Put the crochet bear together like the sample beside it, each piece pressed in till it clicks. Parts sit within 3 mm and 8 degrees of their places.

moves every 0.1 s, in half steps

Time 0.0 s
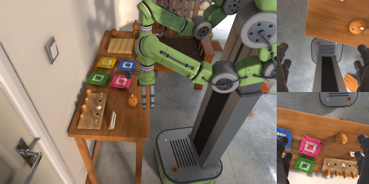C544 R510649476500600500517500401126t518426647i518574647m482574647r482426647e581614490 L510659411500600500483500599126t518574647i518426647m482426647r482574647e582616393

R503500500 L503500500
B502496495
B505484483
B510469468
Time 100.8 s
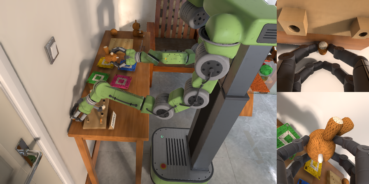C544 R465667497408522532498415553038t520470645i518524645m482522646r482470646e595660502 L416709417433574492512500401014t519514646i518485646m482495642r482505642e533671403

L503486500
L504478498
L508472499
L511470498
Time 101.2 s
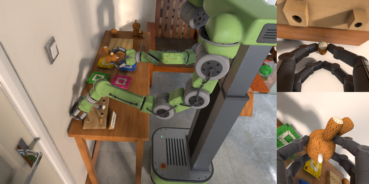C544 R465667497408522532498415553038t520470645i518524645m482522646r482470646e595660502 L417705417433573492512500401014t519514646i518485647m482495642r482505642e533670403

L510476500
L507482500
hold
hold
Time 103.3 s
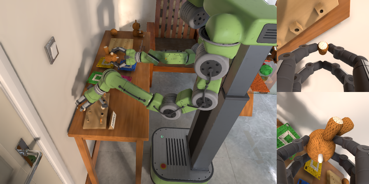C544 R465667497408522532498415553038t520470645i518524645m482522646r482470646e595660502 L428693422431573496459457419014t519514646i518485647m482495642r482505642e541670403

L507498507476530500500
L509498509476530500500
L509500509474530499500
L507498510474530499500
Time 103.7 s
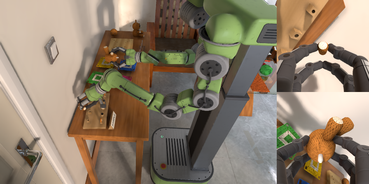C544 R465667497408522532498415553038t520470645i518524645m482522646r482470646e595660502 L429693424431573498443444439014t519514646i518485647m482495642r482505642e542670403

L507498510476530500500
L507498510476530500500
L509500509474530501500
L509500509473530500500
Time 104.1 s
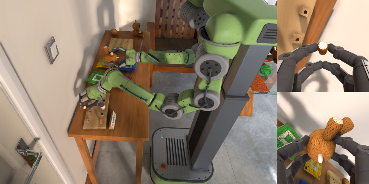C544 R465667497408522532498415553038t520470645i518524645m482522646r482470646e595660502 L430693426431572499433435464014t519514646i518485647m482495642r482505642e543670403

L507498507474530501500
L507496507474530501500
L507498507474530501500
L509500509476530500500
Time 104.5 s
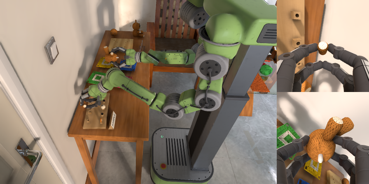C544 R465667497408522532498415553038t520470645i518524645m482522646r482470646e595660502 L431693428430572501428431492014t519514646i518485647m482495642r482505642e545670403

L509500509476530500500
L507498510474530501500
L507498510474530501500
L509498509474530501500
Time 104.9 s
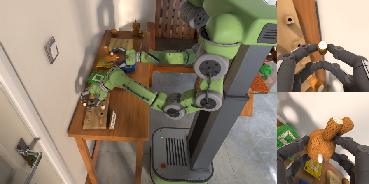C544 R465667497408522532498415553038t520470645i518524645m482522646r482470646e595660502 L433693430431572503430432521014t519514646i518485647m482495642r482505642e546669403

L509498509474530501500
L507498507474530501500
L506498509474530501500
L507500507474530501500
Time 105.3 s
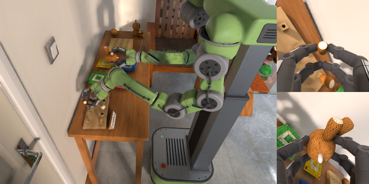C544 R465667497408522532498415553038t520470645i518524645m482522646r482470646e595660502 L434693432431572504438438548014t519514646i518485647m482495642r482505642e546669402

L509500509473530503500
L509498509475530504500
L509498509475530504500
L509498509474530501500
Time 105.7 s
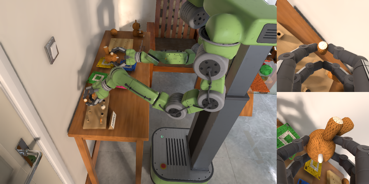C544 R465667497408522532498415553038t520470645i518524645m482522646r482470646e595660502 L435693434430571506453447571014t519514646i518485647m482495642r482505642e548669402

L507498510473530503500
L507498510475530504500
L509500509475530504500
L507498507475530504500
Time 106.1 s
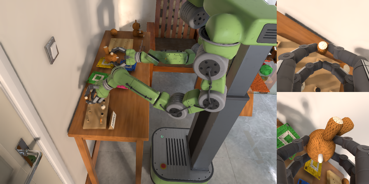C544 R465667497408522532498415553038t520470645i518524645m482522646r482470646e595660502 L437693436430571508471462588014t519514646i518485647m482495642r482505642e549669402

L507498507475530504500
L509498509475530504500
L509498509473530503500
L509498509473530503500
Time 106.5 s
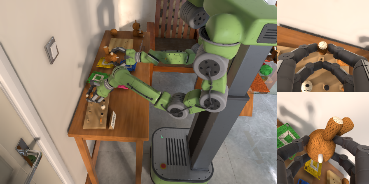C544 R465667497408522532498415553038t520470645i518524645m482522646r482470646e595660502 L438693438430571510492479597014t519514646i518485647m482495642r482505642e550668402

L509500509475528504500
L509504509475528504500
L507510507476528502500
L504522505483520503500
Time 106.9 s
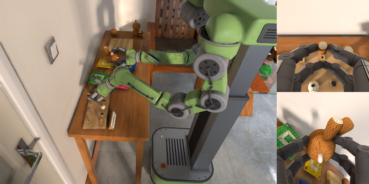C544 R465667497408522532498415553038t520470645i518524645m482522646r482470646e595660502 L439694440431571511513497599014t519514646i518485647m482495642r482505642e551668402

L503532502
L503528500
L503518500500502500500
hold
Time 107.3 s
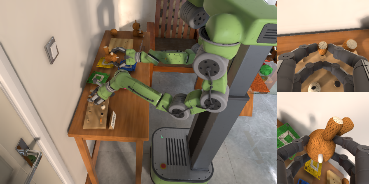C544 R465667497408522532498415553038t520470645i518524645m482522646r482470646e595660502 L439700440431571512517501598014t519514646i518485647m482495642r482505642e552669401

L503500500500500500500
hold
hold
L501502498
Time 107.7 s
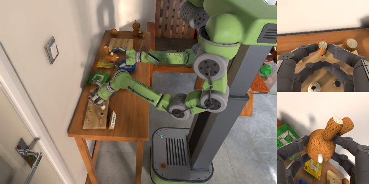C544 R465667497408522532498415553038t520470645i518524645m482522646r482470646e595660502 L439700440431571512517501598014t519514646i518485647m482495642r482505642e552669401

L501506498501500498500
L501510498
L503514500
L503516500
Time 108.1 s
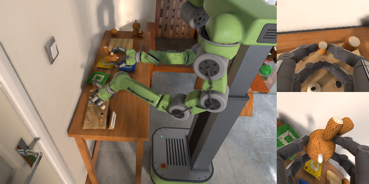C544 R465667497408522532498415553038t520470645i518524645m482522646r482470646e595660502 L439703440431572512517500598014t519514646i518485647m482495642r482505642e552670401

L503514500
L501508498
L501504498
hold
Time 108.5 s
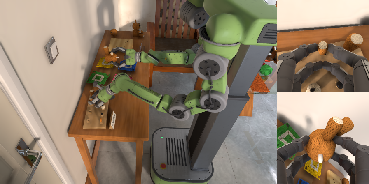C544 R465667497408522532498415553038t520470645i518524645m482522646r482470646e595660502 L439705440431572512517500598014t519514646i518485647m482495642r482505642e552670401

L503500500
hold
hold
L501500498t500483492i500526487m500515492r500485492
